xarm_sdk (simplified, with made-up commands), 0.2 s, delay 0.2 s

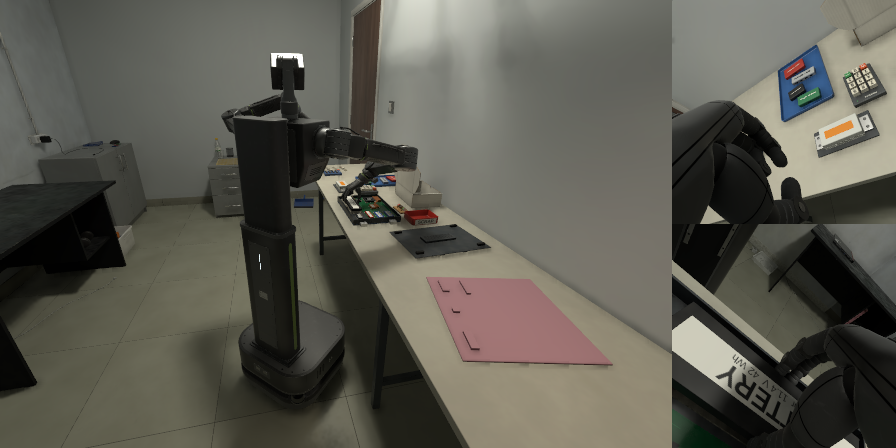R 403 -84 41, -5 5 -100, -69 72 7, 51, tips 12 5 105, 20 68 105, 6 69 105, -9 36 47, -18 36 42. L 488 262 339, 0 0 -100, -90 43 0, 5, tips 15 -27 91, 15 -52 92, 5 -36 62, -8 -33 55, -17 -33 50. Base. Camera -881 -804 572, 77 49 -41, 54 -84 1
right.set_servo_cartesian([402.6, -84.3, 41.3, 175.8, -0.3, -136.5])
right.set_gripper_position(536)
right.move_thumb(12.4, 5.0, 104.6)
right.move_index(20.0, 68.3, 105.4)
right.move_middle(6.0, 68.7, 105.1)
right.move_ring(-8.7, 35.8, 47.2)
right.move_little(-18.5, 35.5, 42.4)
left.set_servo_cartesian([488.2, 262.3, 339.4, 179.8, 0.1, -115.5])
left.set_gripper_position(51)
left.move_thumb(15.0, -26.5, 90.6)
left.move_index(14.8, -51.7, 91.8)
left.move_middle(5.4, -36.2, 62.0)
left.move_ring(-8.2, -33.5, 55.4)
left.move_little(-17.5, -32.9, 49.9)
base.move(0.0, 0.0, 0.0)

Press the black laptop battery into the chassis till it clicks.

right.set_servo_cartesian([401.8, -84.0, 30.1, 175.5, -0.1, -136.4])
right.set_gripper_position(382)
right.move_thumb(14.1, 22.6, 103.1)
right.move_index(19.0, 59.2, 104.3)
right.move_middle(5.8, 60.3, 103.6)
right.move_ring(-8.9, 35.1, 46.8)
right.move_little(-18.2, 35.6, 42.3)
left.set_servo_cartesian([487.9, 262.5, 339.5, 179.7, 0.2, -115.5])
left.set_gripper_position(50)
left.move_thumb(15.1, -26.6, 90.6)
left.move_index(15.0, -51.5, 92.0)
left.move_middle(5.3, -36.3, 62.2)
left.move_little(-17.3, -32.9, 50.0)
base.move(-0.1, 0.0, 0.0)
